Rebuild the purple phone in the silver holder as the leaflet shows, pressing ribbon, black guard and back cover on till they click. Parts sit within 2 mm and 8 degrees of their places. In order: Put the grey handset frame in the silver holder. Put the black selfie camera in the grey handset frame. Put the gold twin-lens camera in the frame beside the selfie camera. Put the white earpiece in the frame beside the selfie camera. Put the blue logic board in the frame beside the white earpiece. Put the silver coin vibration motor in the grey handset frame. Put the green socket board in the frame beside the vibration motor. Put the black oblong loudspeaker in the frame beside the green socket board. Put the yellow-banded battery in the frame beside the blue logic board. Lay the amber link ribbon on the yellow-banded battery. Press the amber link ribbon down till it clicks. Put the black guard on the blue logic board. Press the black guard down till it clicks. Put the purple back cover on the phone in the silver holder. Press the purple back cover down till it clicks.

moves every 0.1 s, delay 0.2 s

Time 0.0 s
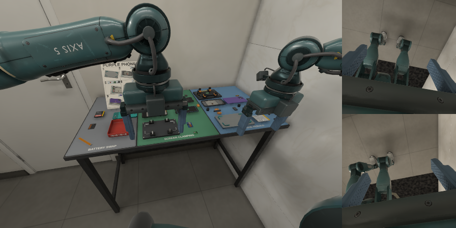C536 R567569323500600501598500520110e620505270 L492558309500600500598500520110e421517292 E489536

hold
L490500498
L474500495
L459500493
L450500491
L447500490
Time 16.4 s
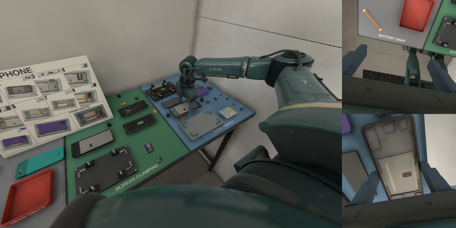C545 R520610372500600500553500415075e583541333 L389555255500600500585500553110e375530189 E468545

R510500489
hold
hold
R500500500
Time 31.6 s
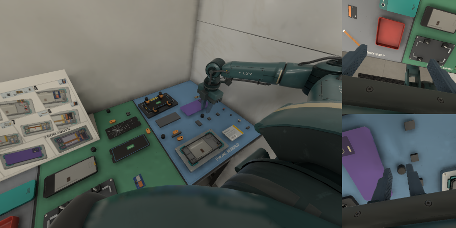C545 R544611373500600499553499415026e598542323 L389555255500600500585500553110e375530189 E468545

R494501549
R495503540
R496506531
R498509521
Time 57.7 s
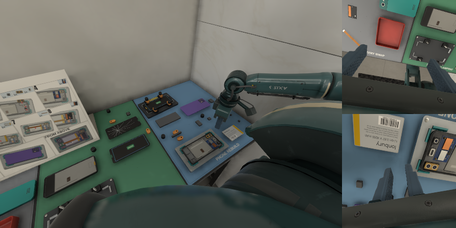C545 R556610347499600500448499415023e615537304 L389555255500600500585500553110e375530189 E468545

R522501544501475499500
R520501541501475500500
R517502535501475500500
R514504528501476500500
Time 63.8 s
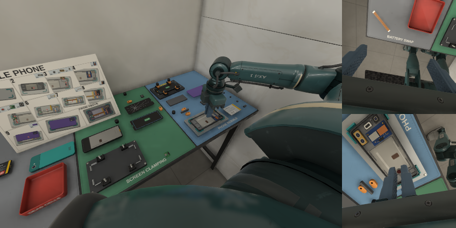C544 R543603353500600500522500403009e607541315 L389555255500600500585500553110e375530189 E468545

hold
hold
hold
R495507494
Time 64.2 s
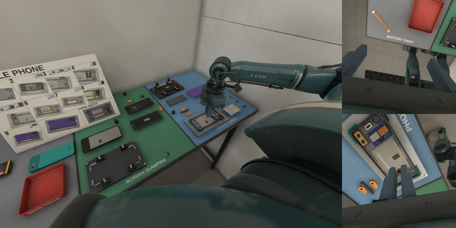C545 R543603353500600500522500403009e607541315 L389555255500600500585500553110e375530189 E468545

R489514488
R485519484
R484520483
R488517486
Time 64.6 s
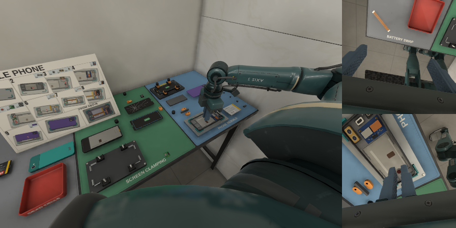C545 R540607350500600500522500403009e606542316 L389555255500600500585500553110e375530189 E468545

R492512491500501500500
R496506495
hold
hold
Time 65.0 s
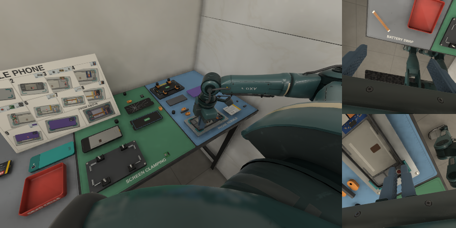C545 R535613345501600500522500402009e604544318 L389555255500600500585500553110e375530189 E468545

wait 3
R500499501
hold
R500500501
hold
hold
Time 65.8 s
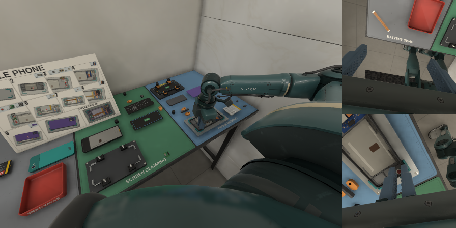C545 R535613345500600500521500402009e604544318 L389555255500600500585500553110e375530189 E468545

R500502499
R500504499
R500504499
hold
hold
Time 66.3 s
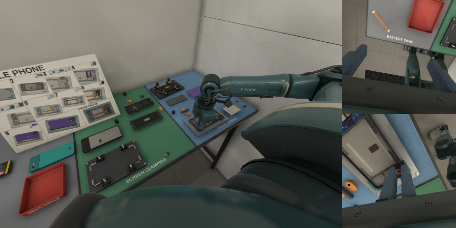C545 R535614345500600500522500402009e603545318 L389555255500600500585500553110e375530189 E468545

hold
R500500500500499500508
hold
hold
hold
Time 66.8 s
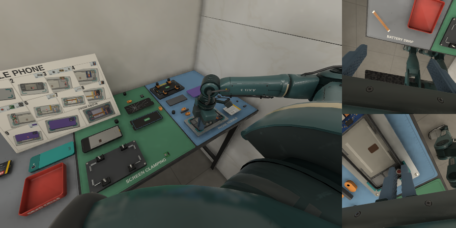C545 R535615345500600500522500403014e603545318 L389555255500600500585500553110e375530189 E468545

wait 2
R500491500
R499482499500498500500
R491476493500496500500
R482477485500494500500
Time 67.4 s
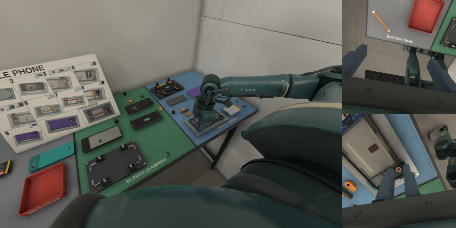C545 R535612345500600500523500403017e604544318 L389555255500600500585500553110e375530188 E468545

R471485477500493500500
R464495471500493500500
R460500468500493500500
R460500467500494500500e464511525
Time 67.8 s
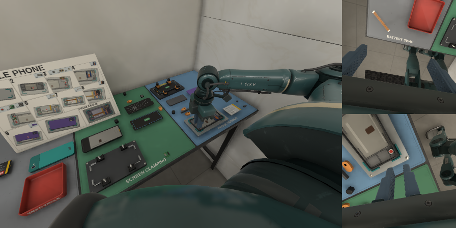C545 R528605339500600500530500405017e600545321 L389555255500600500585500553110e375530189 E468545

R461500467500494500500e461511524
R462500468500493500500e456512522
R463504470500493500500e455514519
R467508473500493500500e458512515
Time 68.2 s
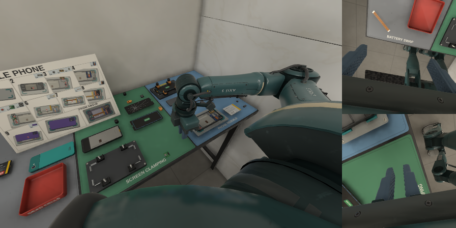C545 R511605325500600500539500408017e585550331 L389555255500600500585500553110e375530189 E468545

R476515480500493500500
R486520488499494501500
R493520494499495501500
R496515497500496501500
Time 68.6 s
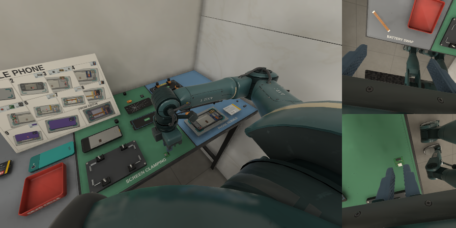C545 R497608314501600501549500413017e568555338 L389555255500600500585500553110e375529189 E468545

R498507499
hold
R500500500
hold
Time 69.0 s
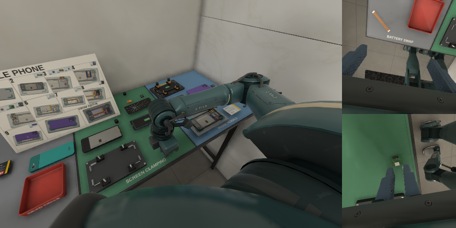C545 R495614312500600500553500415017e566559337 L389555255500600500585500553110e375529189 E468545

R500501500
R501505502500498500500
R503510504500497500500
R502512504500497500500
R501511502
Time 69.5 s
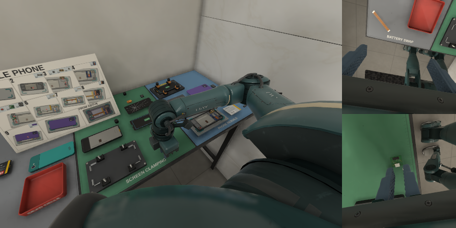C545 R495616312500600500555500416017e566559337 L389555255500600500585500553110e375529189 E468545

hold
R500502499
hold
hold
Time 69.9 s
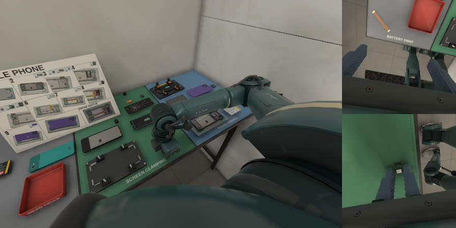C545 R496619313500600500556500417017e567560336 L389555255500600500585500553110e375529189 E468545

R500500500500500500490
hold
hold
hold
hold
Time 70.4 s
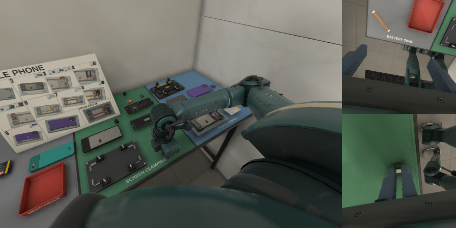C545 R496619313500600500556500417009e567560336 L389555255500600500585500553110e375529189 E468545

hold
R500491500
R500480501
R503470504500501500500
R508466508
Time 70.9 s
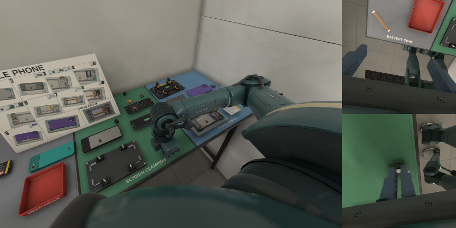C545 R496615313500600500556500417008e567559337 L389555255500600500585500553110e375529189 E468545

R519474519
R530486529
R536495535499501500500
R537499536
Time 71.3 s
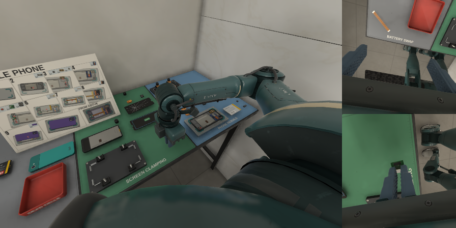C545 R501605319500600500556500417008e572553337 L389555255500600500585500553110e375529189 E468545

R537501537500501499500
R536501536
R535503535500501500500
R531506531
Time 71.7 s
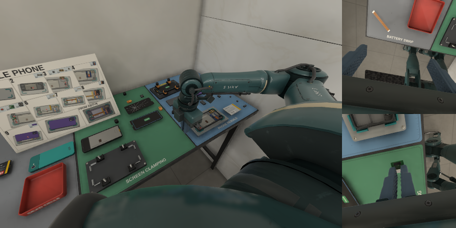C545 R517604334500600500555500416008e590548329 L389555255500600500585500553110e375530189 E468545

R524512524
R515518515501501499500
R509518508
R505514504
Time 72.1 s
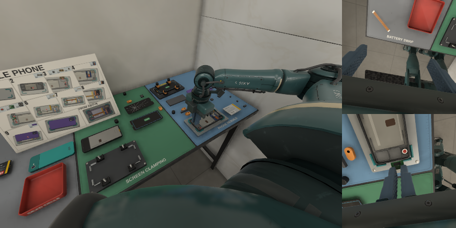C545 R529608346500600499554500416008e599545322 L389555255500600500585500553110e375529189 E468545

R502507502500500500500
hold
R499500500
hold
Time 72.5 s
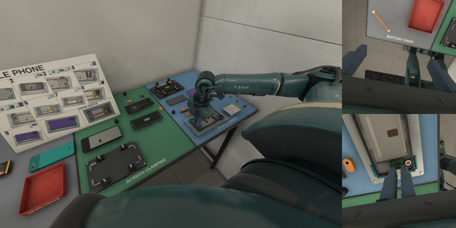C545 R531613348500600500553500415008e600546321 L389555255500600500585500553110e375529189 E468545

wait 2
R500501500
R500502500
R500504500
R500504500
hold
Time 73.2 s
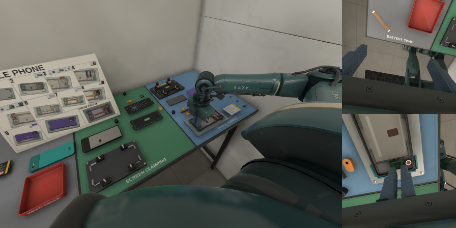C545 R531614348500600500553500415008e600547321 L389555255500600500585500553110e375529189 E468545

hold
hold
R500500500500500500508
hold
hold
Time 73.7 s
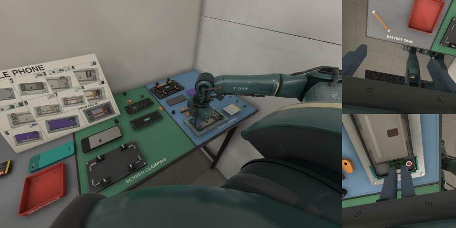C545 R531614348500600500553500415008e600547321 L389555255500600500585500553110e375529189 E468545

hold
hold
hold
R500490500
R498479502500500500521
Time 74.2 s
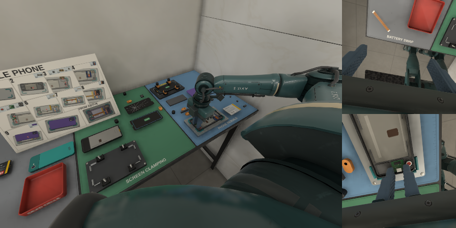C545 R531614348500600500553500415016e600547321 L389555255500600500585500553110e375529189 E468545

R487475510e491496509
R474478519e476500520
R463486528
R457494532
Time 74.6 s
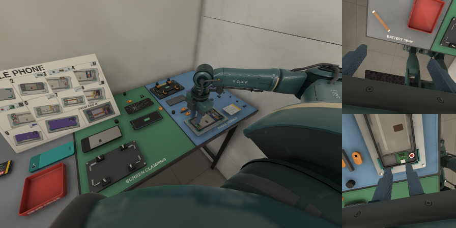C544 R527606351500600500553500415029e598546323 L389555255500600500585500553110e375530189 E468545

R455497534
R456498533
R459498531
R465499527
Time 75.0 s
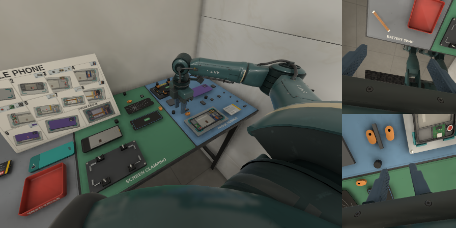C545 R509603364500600499553499415037e581549334 L389555255500600500585500553110e375530189 E468545

R472499521
R480499516
R490500509
hold
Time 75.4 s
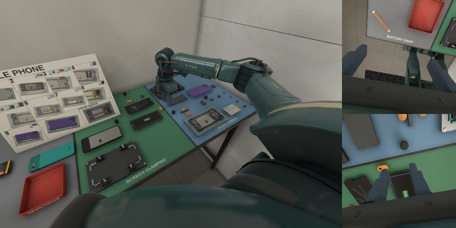C545 R495603374500600499553499415037e563550340 L389555255500600500585500553110e375530188 E468545

hold
R500500500
B501500500
B509502500
B522507500
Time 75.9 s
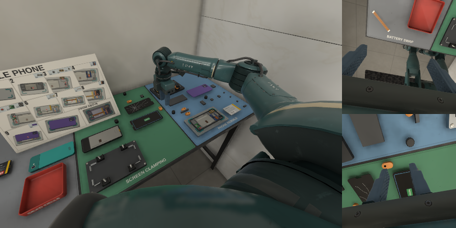C545 R493603376500600499553499415037e560550340 L389555255500600500585500553110e375530189 E468545

B536512500
B547515500
B554517500
B554517500
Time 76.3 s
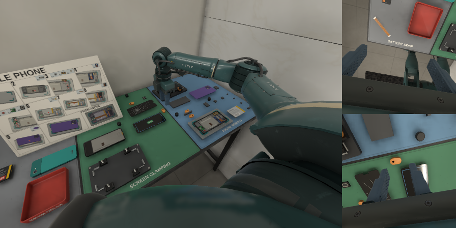C544 R493603376500600500553500415037e559550341 L389555255500600500585500553110e374530189 E468545

B547516500
B535512500
B521507500
hold
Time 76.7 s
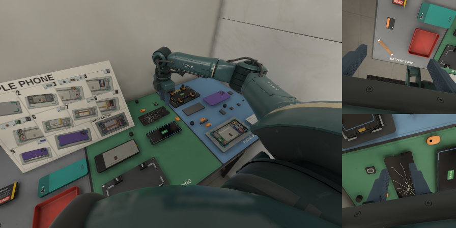C545 R494603375500600499553499415037e560550340 L389555255500600500585500553110e375529188 E468545

hold
hold
hold
hold
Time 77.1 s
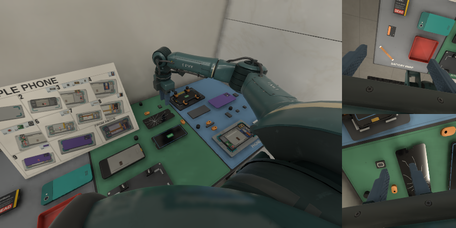C545 R493603376500600499553499415037e559550340 L389555255500600500585500553110e375530189 E468545

hold
hold
R494501506
R488503512
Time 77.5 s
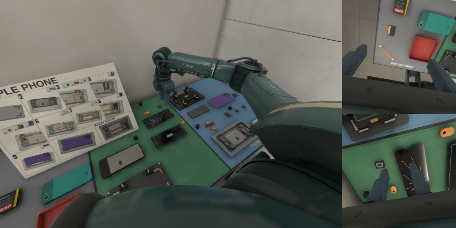C545 R493603376500600499553499415037e560550340 L389555255500600500585500553110e375530189 E468545

R484509516
R483514517
R487519514
R491521509
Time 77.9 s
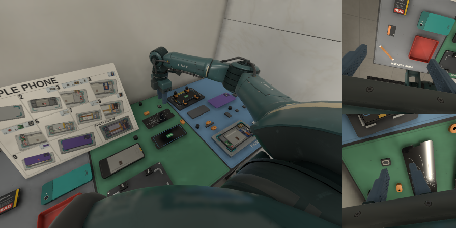C545 R488606381500600499553499415037e550551341 L389555255500600500585500553110e375530189 E468545

R495518505
R497512503
R499506501501500500500
hold
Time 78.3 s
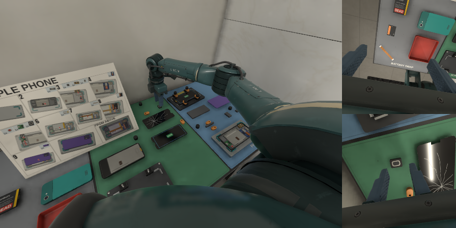C545 R485613384500600499553499415037e546553341 L389555255500600500585500553110e375530188 E468545

hold
hold
hold
hold
hold
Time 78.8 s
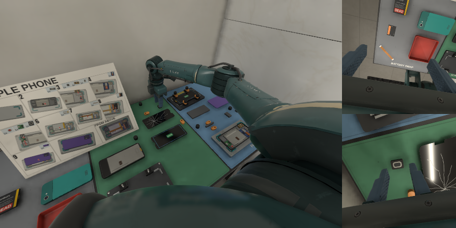C545 R485614384500600500553500415037e545554341 L389555255500600500585500553110e375530189 E468545

R500500499
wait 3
R501506503500504500500
R502511504500507500500
R502513503500505500500
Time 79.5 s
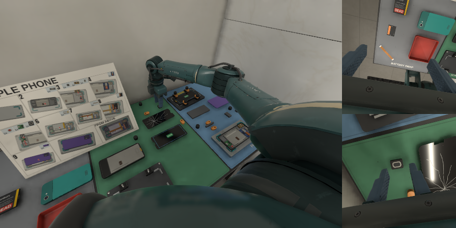C545 R485615385500600500551500414037e545554341 L389555255500600500585500553110e375530189 E468545

R500510501
R500506500
hold
hold
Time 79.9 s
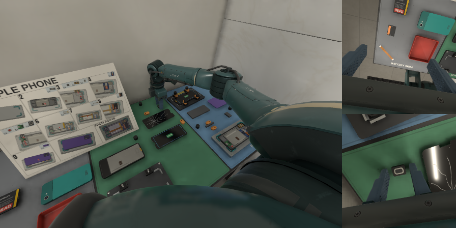C545 R485619385500600500547500412037e545556340 L389555255500600500585500553110e375530189 E468545

hold
R500500500500500500482
hold
hold
hold
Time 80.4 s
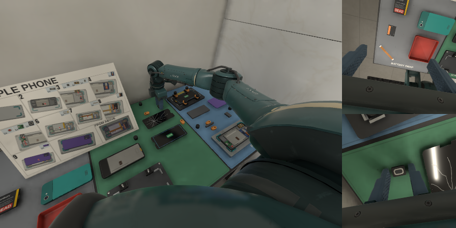C545 R485620385500600500548500412024e545556340 L389555255500600500585500553110e375530189 E468545

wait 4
R500490500
R501479499
R505468496
R513464490500499500500
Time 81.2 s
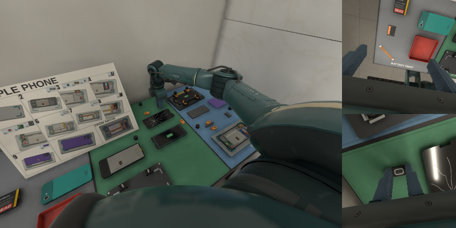C545 R485617385500600500548500412023e546554341 L389555255500600500585500553110e375530188 E468545

R529474478
R544488467499499500500
R552498460
R554501458498499500500
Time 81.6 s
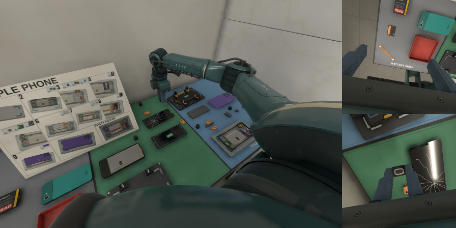C545 R492605381500600501548501413023e556550341 L389555255500600500585500553110e375530189 E468545

R554501458
R553501459499499500500
R553501459
R553501459499499500500
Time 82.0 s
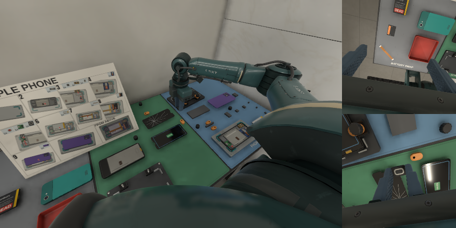C545 R514604364500600500550500413023e582549333 L389555255500600500585500553110e375530189 E468545

R553501459
R552501460499499500500
R548502463
R542505467499499500500
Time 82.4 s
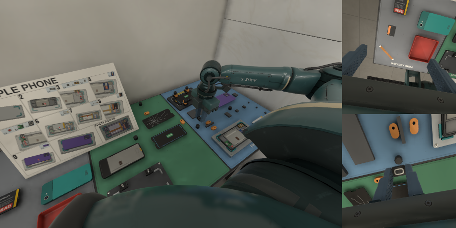C545 R536604347500600500551501414023e605543317 L389555255500600500585500553110e375530189 E468545

R532512475
R521518484499499500500e510491479
R512519491e504499491
R506515496500499500500
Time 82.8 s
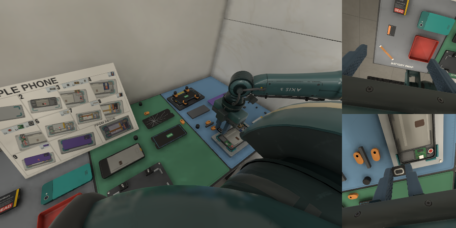C544 R554607333500600500552500415023e618532298 L389555255500600500585500553110e375530189 E468545

R503508498
hold
hold
hold
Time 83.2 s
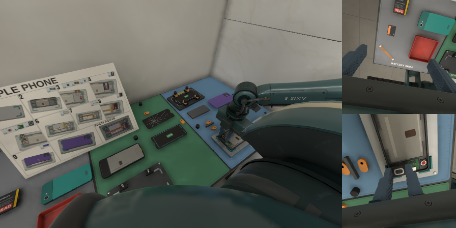C545 R558613330500600500553500415023e619532295 L389555255500600500585500553110e375530189 E468545

R500502500
R500503501
R500504501
R500504500
hold
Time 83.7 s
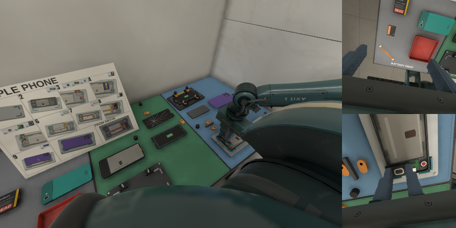C545 R558614331500600500553500415023e619532295 L389555255500600500585500553110e375530189 E468545

hold
hold
R499500500500500500510
R499500500500500500508
hold
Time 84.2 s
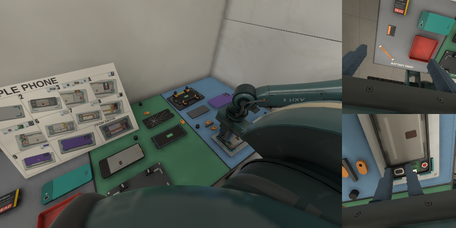C545 R558615331500600500553500415023e618532296 L389555255500600500585500553110e375530189 E468545

hold
hold
hold
R505493502
R512486505500500500540
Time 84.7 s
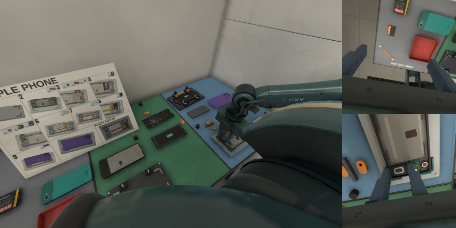C545 R558615331500600500553500415031e618532296 L389555255500600500585500553110e375530189 E468545

R526488511
R539495517
R549499521
R552500521e504494482
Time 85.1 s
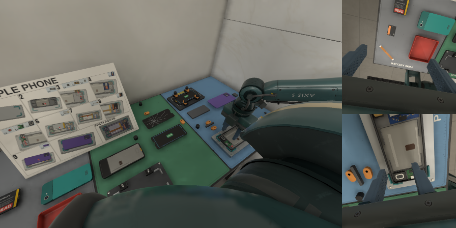C545 R565611334500600500553500415050e620530291 L389555255500600500585500553110e375530189 E468545

R553500522e503498487
R552500522e502499492
R551501522e501501497
R549501521
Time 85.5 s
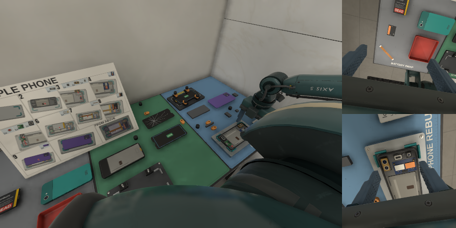C545 R588610343500600499553500415071e622527284 L389555255500600500585500553110e375530189 E468545

R542502518
R534504514
R523506510
R515507507
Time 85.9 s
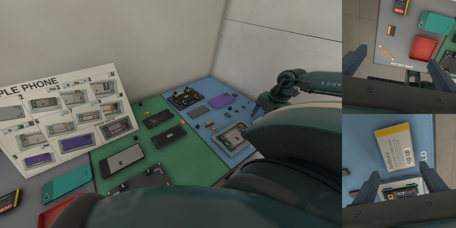C545 R607611351499600499553500415071e622528283 L389555255500600500585500553110e375530188 E468545

R507505503
hold
hold
R500500500
